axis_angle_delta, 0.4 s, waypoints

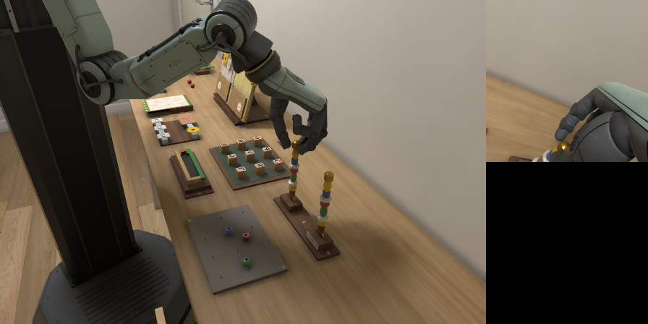R 572 271 173, 0 0 -100, 63 77 0, 12, tips 24 39 149, 32 73 151, 3 67 150, -14 50 75. Camera 979 -216 528, -64 55 -54, 65 76 0

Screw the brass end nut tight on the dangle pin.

position: 0.0 0.0 0.0; gripper: 0.1; thumb: -1.0 0.9 -0.1; index: 0.2 -1.4 -0.1; middle: 0.9 0.3 -0.1; ring: 0.0 0.0 0.0
